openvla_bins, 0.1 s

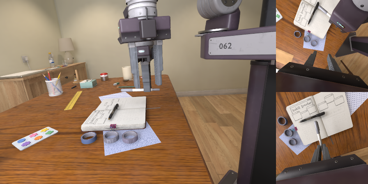R 34 -15 552, 9 95 29, 20 -31 93, 9. L 24 -27 388, 9 95 28, 98 -14 16, 44. Camera 250, -9 -95 -29

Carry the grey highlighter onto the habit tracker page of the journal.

128 129 128 123 90 116 1 128 128 132 131 131 129 102
